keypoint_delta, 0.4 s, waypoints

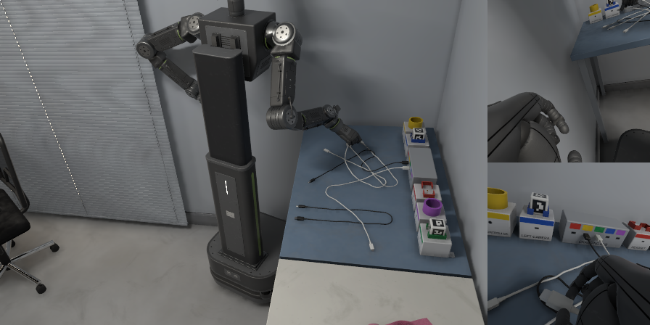R 396 1086 1624, 29 90 33, 75 0 -66, 6, tips 16 25 91, 16 50 92, 6 38 52, -9 37 47, -19 35 43. L -214 1077 1908, 11 94 -32, -94 0 -33, 13, tips 14 -21 90, 15 -58 91, 6 -37 62, -8 -33 55, -18 -33 50. Base. Camera 1152, -5 58 81, 100 9 0

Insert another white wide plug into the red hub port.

R527504486533501469513500467t501513494i502488493m500500500r500500500l500500500 L500500500495500499504500502t500500500i500500500m500500500r500500500l501500499 B500500500
